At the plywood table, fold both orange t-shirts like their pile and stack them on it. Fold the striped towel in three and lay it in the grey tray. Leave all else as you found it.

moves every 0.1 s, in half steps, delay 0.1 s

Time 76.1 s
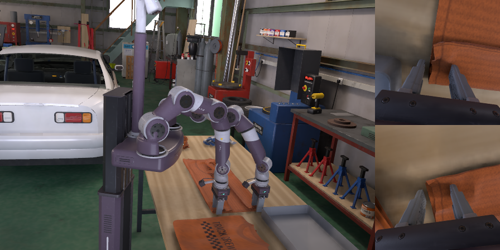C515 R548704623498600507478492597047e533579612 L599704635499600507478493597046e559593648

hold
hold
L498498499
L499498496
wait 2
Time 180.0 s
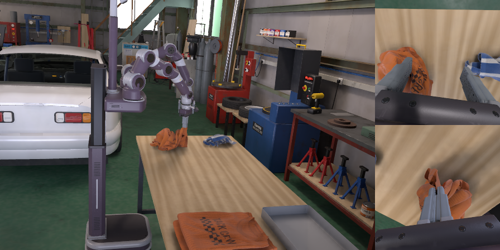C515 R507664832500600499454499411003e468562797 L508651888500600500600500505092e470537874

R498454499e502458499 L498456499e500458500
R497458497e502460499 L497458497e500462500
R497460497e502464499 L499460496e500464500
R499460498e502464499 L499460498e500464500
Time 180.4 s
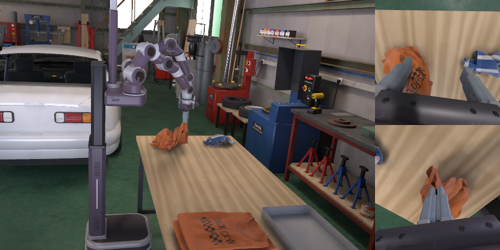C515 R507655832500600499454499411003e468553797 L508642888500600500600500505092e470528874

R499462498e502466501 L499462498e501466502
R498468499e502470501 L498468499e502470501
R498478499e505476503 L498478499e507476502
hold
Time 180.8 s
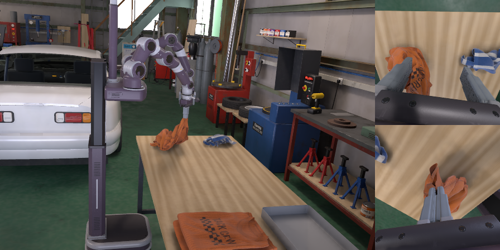C515 R507648832500600499454499411003e468545797 L508635888500600500600500505092e470520874

hold
hold
R499494498
hold
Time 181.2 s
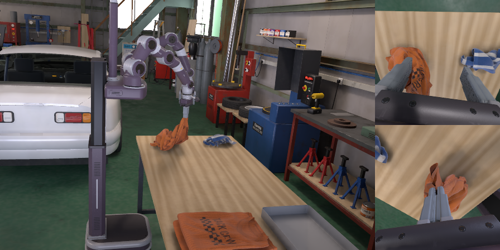C515 R507647832500600499454499411003e468544797 L508635888500600500600500505092e471519874

L497496497
hold
hold
R498488492502510501500 L498498501499500498500
R496478487503518503500 L497496503
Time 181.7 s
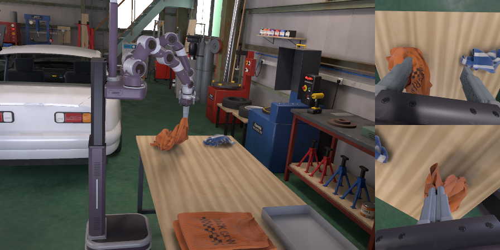C515 R507647832500600499453499411003e468544797 L508635888500600500600500505092e471519874

R493468483505524503500 L497494505498498501500
R493460481505530503500 L497494505498498501500
R494458479505532503500 L495494506498498499500
R496456478505532503500 L495492506498496499500
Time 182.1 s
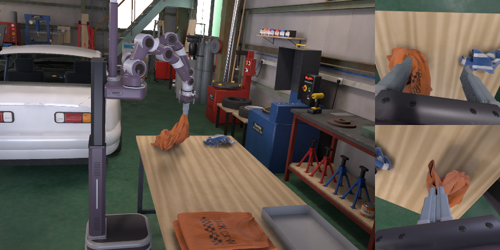C515 R506640829499600503437502423003e467538794 L508634889500600499600500506092e471519875

R496456480506532505500 L495490506496496499500
R494456481504532505500 L497490505
R496454480503532503500 L497490503498498501500
R496452480503532503500 L496490501498498501500
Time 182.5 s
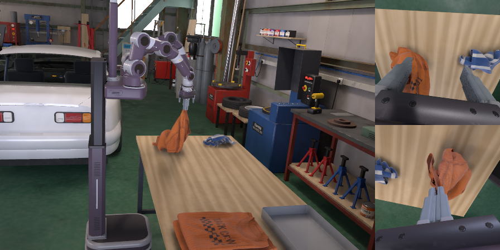C515 R505631825498600508420503441003e464530788 L507633891501600496600500508092e469518877

R496452478506532505500 L498488501498498499500
R498452478506532505500e492462479 L498488501498496499500e498498501
R498452480506532505500e495458483 L498488501498496499500e499500502
R500452479505532503500e493458483 L498486501498498499500e499500502
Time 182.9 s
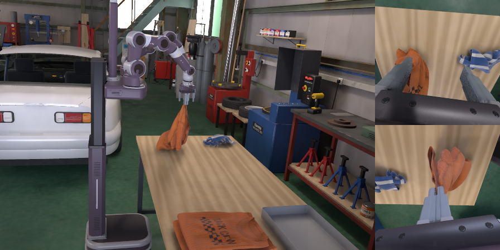C515 R505622821497599512409502459003e461522783 L507631891501600495599500510092e468517878

R500450479503532503500e493458483 L498486501498498499500e496498501
R500448479504532505500e493460483 L498486499498498501500e495496504
R501448481506532505500e491460482 L498486499496498501500e495496504
R503448480507530502500 L497486497496496499500e497494503
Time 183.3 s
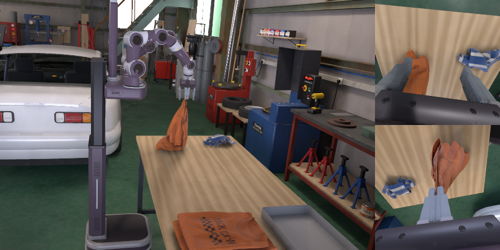C515 R506610817499599516401501486003e459513779 L507628892501600492599500512092e467515878

R505448480510530499500e483460476 L496486495496496499500e499498502
R507446479513528494500 L494484495496498499500
R507444479515528494500e474458474 L491482492496498499500e496498501
R507444479515528494500 L491480490495498497500
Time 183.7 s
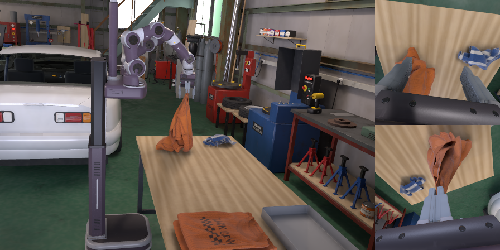C515 R507598813505597525400503509003e454504773 L506625891502599489599500514092e466514879

R507442479515528494500 L488480489495498497500
R507442479515528494500 L486478487496496499500
R508440479515528494500 L485478485496496499500
R508440477513528494500 L485476485494498500500
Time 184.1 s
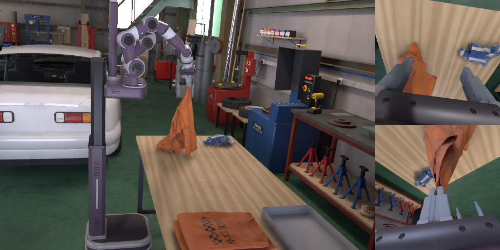C515 R509586809517593533405506531003e445497767 L504621889503599485599499517092e463510878

R510438476515528494500 L483476484494498500500
R508438479515528494500 L482474482494498500500
R508436479515528494500 L482472482496498499500
R508436477515528494500 L484472482496498499500
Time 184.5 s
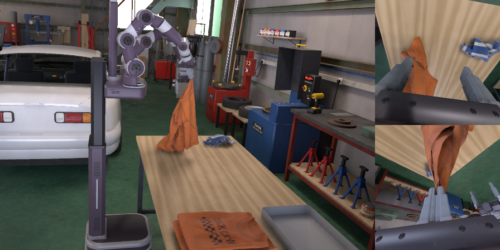C515 R511573804529588538414506551003e438488763 L501616886504598481598499518092e459506877

R508436477515528494500 L484474482494498500500
R508434479515528494500 L484472482494498500500
R508432479515528494500 L485470484496498499500
R508432479515528494500 L487470485496498499500
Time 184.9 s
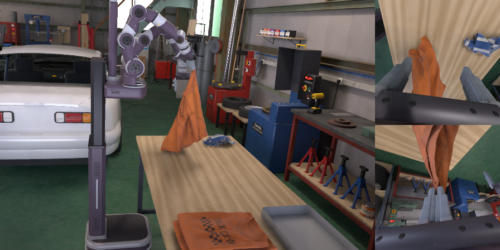C515 R514558799542581540428503569003e429483760 L498610882505597478598500520092e455501875

R509430481514526490500 L489470484493496498500
R509428481513524486500 L489470484491496498500
R509428481511520482500 L491468484493496498500
R511426482511518480500 L493466483493496498500
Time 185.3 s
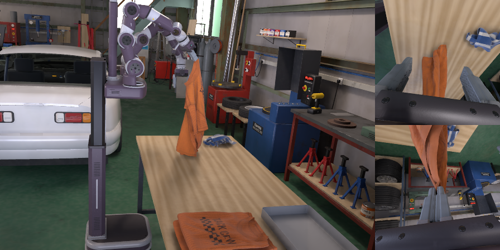C515 R516543795556573539443501582003e420480758 L496604879507596473597499523092e451497874

R514424483511518480500 L491466482491498498500
R516422483510520478500 L491464484491498498500
R518420482510520478500 L493462483493496498500
R516418485510518478500 L495460483493496498500
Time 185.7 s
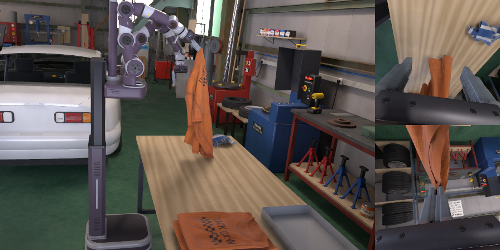C515 R520527792572560535455502589003e412480756 L495596875509594468597499525092e446493872

R516418485508518479500 L495458483491496498500
R518416484508518479500 L494458481491496498500
R518414484510518478500 L494458481493498498500
R518418484510518478500 L495460483493498498500
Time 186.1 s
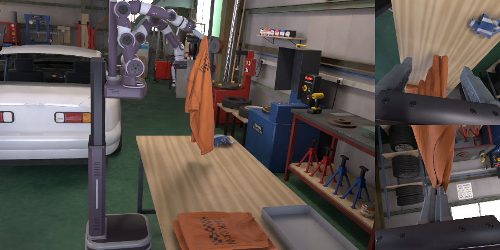C515 R524509788584546528468502595003e409480755 L494587872512592463596499529092e441489869

R515432487510516483500 L496466487494498500500
R510450491507512488500 L497474488494498500500
R505472494 L498486494
R499490496501502496500
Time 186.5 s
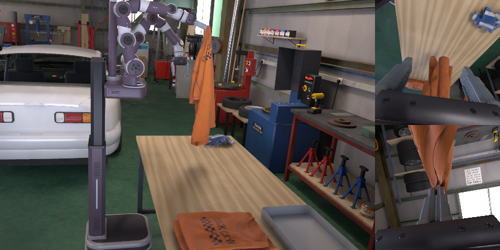C515 R528496786591535521478499598003e409480754 L494581869513591460595500530092e437487867

hold
R498498499
hold
hold
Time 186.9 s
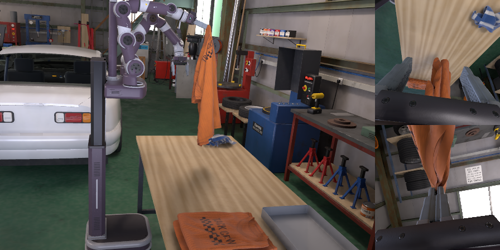C515 R528496786592534520478500598003e408480754 L494581869513590459595500530092e437487867

hold
hold
hold
hold
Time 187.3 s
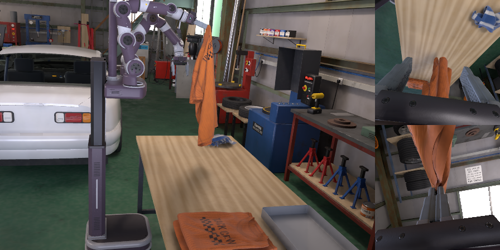C515 R528496786592534521478500598003e409480754 L494581869513590459595500530092e437487867

hold
hold
hold
hold
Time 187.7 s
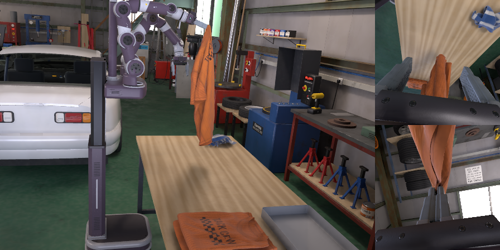C515 R528496786592534521478500598003e409480754 L494581869513590459595500530092e437487867

hold
hold
hold
hold
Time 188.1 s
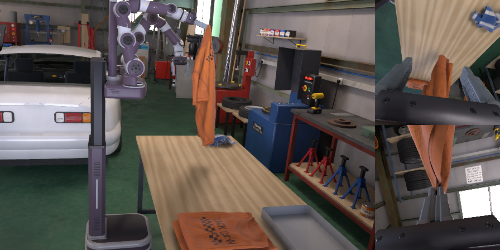C515 R528496786592534521478500598003e409480754 L494581869513590459595500530092e437487867

hold
hold
hold
hold
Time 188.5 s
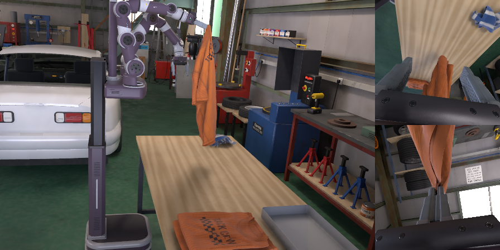C515 R528496786592534521478500598003e409480754 L494581869513590459595500530092e437487867

hold
hold
hold
hold
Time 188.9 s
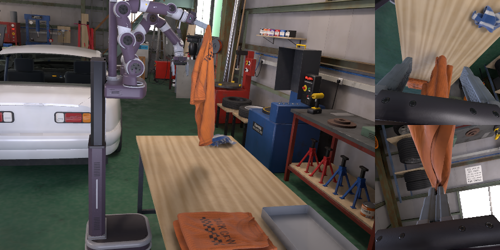C515 R528496786592534521478500598003e409480754 L494581869513590459595500530092e437487867

hold
hold
hold
hold
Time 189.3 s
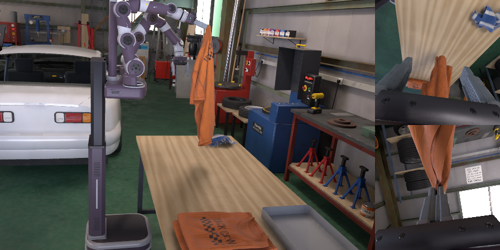C515 R528496786592534521478500598003e409480754 L494581869513590459595500530092e437487867

hold
hold
hold
hold
